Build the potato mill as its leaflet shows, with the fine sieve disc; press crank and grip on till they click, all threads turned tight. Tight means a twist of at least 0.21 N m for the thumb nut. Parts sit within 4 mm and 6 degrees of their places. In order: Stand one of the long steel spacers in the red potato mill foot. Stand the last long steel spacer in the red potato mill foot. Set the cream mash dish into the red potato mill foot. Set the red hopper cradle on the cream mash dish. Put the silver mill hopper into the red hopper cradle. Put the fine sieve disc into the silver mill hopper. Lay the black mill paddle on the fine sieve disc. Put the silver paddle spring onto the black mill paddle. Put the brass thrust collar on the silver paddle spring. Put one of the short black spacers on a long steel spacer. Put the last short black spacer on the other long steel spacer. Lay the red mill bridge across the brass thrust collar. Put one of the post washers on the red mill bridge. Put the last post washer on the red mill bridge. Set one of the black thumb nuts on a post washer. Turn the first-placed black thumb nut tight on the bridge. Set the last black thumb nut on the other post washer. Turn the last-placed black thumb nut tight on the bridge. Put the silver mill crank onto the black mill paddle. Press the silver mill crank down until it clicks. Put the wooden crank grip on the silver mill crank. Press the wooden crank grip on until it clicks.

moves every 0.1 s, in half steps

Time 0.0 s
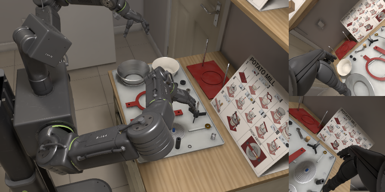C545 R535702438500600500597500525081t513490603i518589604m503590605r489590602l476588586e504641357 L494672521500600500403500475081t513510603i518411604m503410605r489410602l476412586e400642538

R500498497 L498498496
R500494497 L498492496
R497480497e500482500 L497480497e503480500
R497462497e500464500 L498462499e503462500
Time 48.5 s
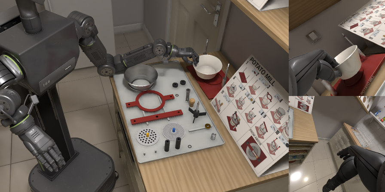C545 R431682371500600500583500444081t513490603i518589604m503590605r489590602l476588586e340656368 L570729538562578495422562507000t511467604i520460605m505456605r491465547l482465543e455734542

L548544493
L524530497
L499498502500500500500
hold
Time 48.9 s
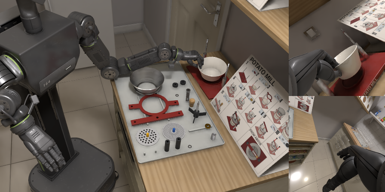C545 R432682372500600500583500444081t513490603i518589604m503590605r489590602l476588586e340657368 L574732538562579497421562504000t511467604i520460605m505456605r491465547l482465543e458734539

hold
hold
hold
Le498498514
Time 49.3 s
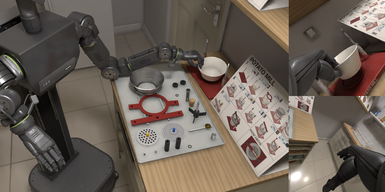C545 R431682372500600500583500444081t513490603i518589604m503590605r489590602l476588586e340656368 L574732538561579497421562504000t511467604i520460605m505456605r491465547l482465543e458734539

L498498501499500498500e494486557
Lt511463475i493518490r500499500e492472596
Le497456616
Le503444616
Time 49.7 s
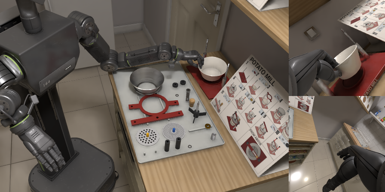C545 R431682372500600500583500444081t513490603i518589604m503590605r489590602l476588586e340657368 L574731538562578497422562503000t511467604i520460605m505456605r491464547l482465543e457730552

Le512434608
Le518426599
Le523420590
Le530412582
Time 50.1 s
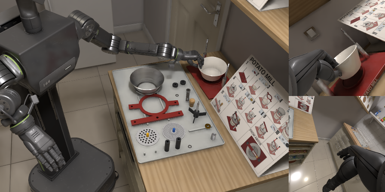C545 R431682372500600500583500444081t513490603i518589604m503590605r489590602l476588586e340656368 L574732538562578497422562504000t511467604i520460605m505456605r491464547l482465543e460717571

Le535404571
Le542396561
Le548390550
Le554386537
